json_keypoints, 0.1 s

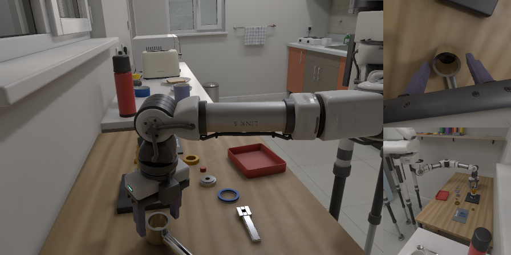R 876 -6 45, 3 -15 -99, -98 -21 0, 67. Base. Camera 1010 450 413, -40 -85 -35, -89 44 -5
{"arm": {"points": [872.4, 12.0, 163.4, 918.9, 3.2, 44.8, 833.6, -15.3, 44.8]}, "base": [0.0, 0.0, 0.000]}

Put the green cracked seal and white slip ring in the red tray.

{"arm": {"points": [872.2, 12.1, 168.4, 918.9, 3.2, 49.9, 833.6, -15.3, 49.8]}, "base": [-0.2, -0.2, 0.000]}
